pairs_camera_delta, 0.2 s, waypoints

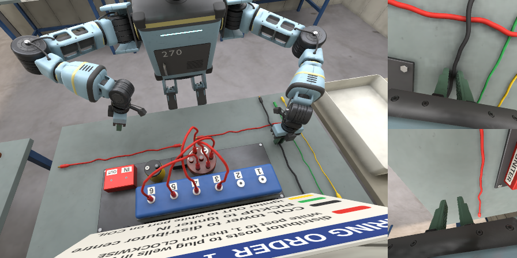R -330 -15 800, -36 56 75, 15 83 -54, 22. L 392 56 838, 4 54 84, 99 -16 5, 16. Base. Camera 765, -4 -54 -84

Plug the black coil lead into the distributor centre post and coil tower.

R: position x=+0 y=+0 z=-1 | L: position x=+1 y=+1 z=+3 rotation rx=+0.1 ry=+0.2 rz=-0.2 grip=-16
